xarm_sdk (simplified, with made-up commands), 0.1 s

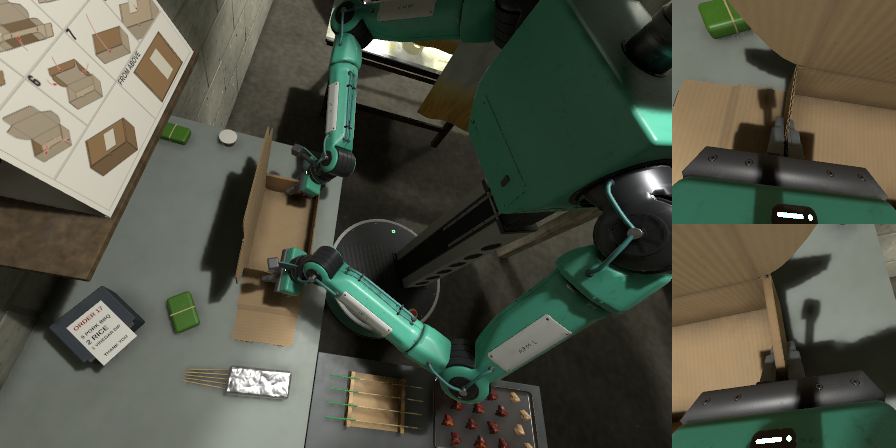R 505 -148 30, 49 -13 -86, -26 -96 -1, 10. L 592 119 28, 55 -15 -82, -27 -96 -1, 3. Base. Camera 635 343 876, -26 -38 -88, -96 14 23
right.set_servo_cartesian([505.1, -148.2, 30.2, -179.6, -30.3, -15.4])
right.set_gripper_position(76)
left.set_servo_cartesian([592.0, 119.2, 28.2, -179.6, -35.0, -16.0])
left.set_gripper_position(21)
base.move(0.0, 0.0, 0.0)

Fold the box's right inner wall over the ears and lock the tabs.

right.set_servo_cartesian([505.4, -150.1, 16.6, -179.9, -30.1, -16.0])
right.set_gripper_position(47)
left.set_servo_cartesian([590.7, 119.9, 21.7, -179.8, -35.2, -16.5])
left.set_gripper_position(0)
base.move(-0.1, 0.1, 0.0)
